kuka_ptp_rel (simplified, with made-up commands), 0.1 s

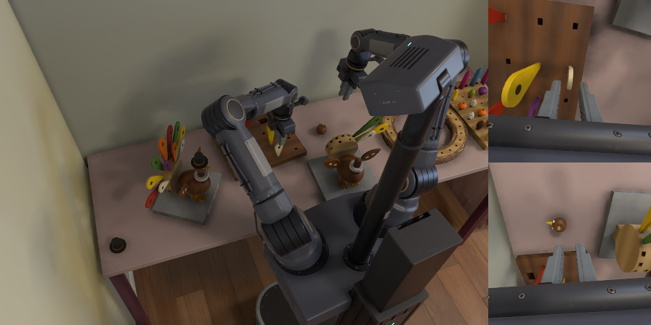R joints -2 24 -7 91 -10 64 -90, 481 -257 212, 1 14 -99, -100 1 -1, 16. L joints -3 54 37 92 -52 66 154, 464 1 119, 0 0 -100, -100 -2 0, 24. Torso joints 525. Base. Camera -413 538 1318, 55 -25 -79, -42 -91 0

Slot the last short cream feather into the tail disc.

R: PTP_REL {A1 0.04, A2 0.08, A3 -0.01, A4 0.10, A5 -0.01, A6 -0.19, A7 -0.01}
L: PTP_REL {A1 0.59, A2 1.40, A3 0.22, A4 0.28, A5 -1.64, A6 -0.73, A7 0.96}
SET_torso({t1 1.2})
